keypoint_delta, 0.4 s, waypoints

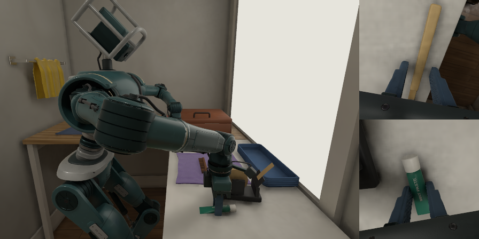R 115 402 508, 0 100 1, -4 1 -100, 24. L -23 403 1034, 0 100 -1, -100 0 -6, 36. Base. Camera 415, 0 24 97, 100 0 0

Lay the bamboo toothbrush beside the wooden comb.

R500500500500500495501500504 L500500500507500500491500499 B500500500
